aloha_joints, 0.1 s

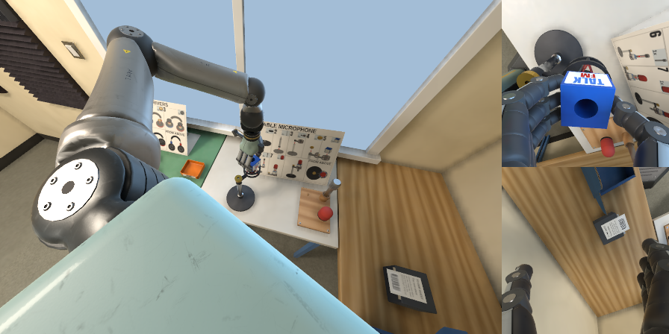R joints -3 130 -6 105 -69 36 21, 407 -535 473, 0 0 -100, 0 100 0, 126, tips 0 -75 145, 23 74 147, 0 74 147, -23 74 147. L joints 105 57 -122 115 -69 0 -39, 453 309 243, -1 -1 -100, 100 -8 -1, 49, tips 0 34 145, 23 -32 147, 0 -32 146, -23 -32 146. Torso joints 883. Base. Head 38 55. Camera 111 44 818, 45 36 -82, 62 -78 0
[1.825, 0.995, -2.121, 2.002, -1.203, 0.002, -0.688, 0.39, 0.000, 0.034, 0.145, 0.023, -0.032, 0.147, 0.000, -0.032, 0.146, -0.023, -0.032, 0.146, -0.054, 2.261, -0.104, 1.828, -1.203, 0.620, 0.359, 1.00, 0.000, -0.075, 0.145, 0.023, 0.074, 0.147, 0.000, 0.074, 0.147, -0.023, 0.074, 0.147, 0.883, 0.000, 0.000, 0.000, 0.668, 0.959]

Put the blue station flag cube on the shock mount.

[1.821, 0.997, -2.121, 2.004, -1.200, -0.003, -0.688, 0.27, 0.000, 0.018, 0.141, 0.023, -0.022, 0.145, 0.000, -0.023, 0.144, -0.023, -0.023, 0.145, -0.054, 2.261, -0.104, 1.828, -1.203, 0.620, 0.359, 1.00, 0.000, -0.075, 0.145, 0.023, 0.074, 0.147, 0.000, 0.074, 0.147, -0.023, 0.074, 0.147, 0.883, 0.000, 0.000, 0.000, 0.666, 0.959]
